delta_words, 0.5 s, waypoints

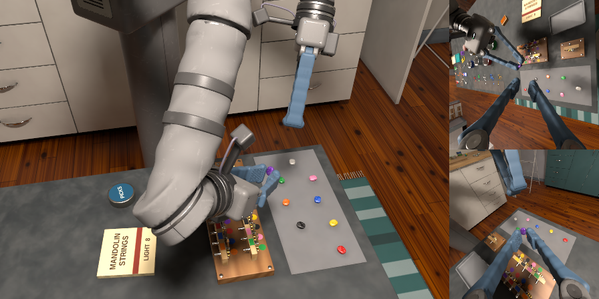R 63 550 511, 52 53 67, 80 -3 -60, 11. L 113 484 586, -19 79 -58, 10 60 79, 20. Camera 694, -1 69 73, 100 1 0

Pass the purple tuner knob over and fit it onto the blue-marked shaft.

R left 19 up 3 away 28 tipaway 39 cw 16 tipleft 19 close 1 L left 31 down 48 near 33 tipnear 3 ccw 4 tipleft 4
